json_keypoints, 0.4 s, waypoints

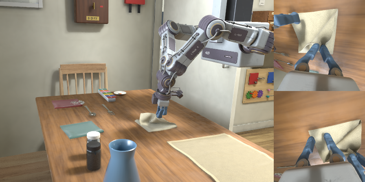R 376 -16 45, 0 0 -100, -7 100 0, 25. L 440 71 65, 0 -26 -97, 27 93 -25, 2. Base. Camera 993 1073 463, -39 -89 -25, -92 39 3
{"right": {"points": [376.1, -15.3, 165.3, 377.9, -37.9, 45.4, 374.6, 6.6, 45.3]}, "left": {"points": [439.9, 102.5, 180.9, 442.8, 81.1, 62.3, 436.9, 60.9, 67.8]}, "base": [0.0, 0.0, 0.000]}

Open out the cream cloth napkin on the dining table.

{"right": {"points": [376.2, -15.6, 164.5, 377.9, -38.2, 44.6, 374.7, 6.3, 44.5]}, "left": {"points": [439.6, 102.0, 181.0, 443.1, 82.8, 62.0, 436.4, 59.2, 68.3]}, "base": [0.0, -0.1, 0.000]}
